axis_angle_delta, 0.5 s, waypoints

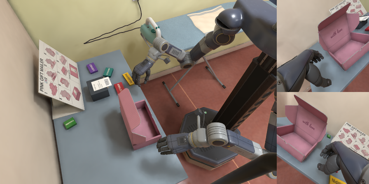R 534 -238 144, 16 20 -97, 98 12 18, 25, tips 15 27 125, 21 67 126, 4 67 125, -12 67 122, -28 69 109. L 560 135 143, 13 -21 -97, -95 26 -18, 75, tips 14 -2 125, 21 -92 125, 4 -92 125, -13 -92 122, -27 -90 109. Base. Camera 773 357 954, -20 -55 -81, -92 38 -3

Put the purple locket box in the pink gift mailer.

right position: 0.0 0.0 0.0; rotation: -0.20 0.98 -0.09 0.2; gripper: 2.5; thumb: 0.0 0.0 0.0; middle: 0.0 0.0 0.0; little: 0.0 0.0 0.0
left position: 0.0 0.1 0.0; gripper: 7.5; thumb: 0.0 0.0 0.0; index: 0.0 0.0 0.0; middle: 0.0 0.0 0.0; ring: 0.0 0.0 0.0; little: -0.1 -0.3 -0.1
base: 5.9 -1.3 0.1
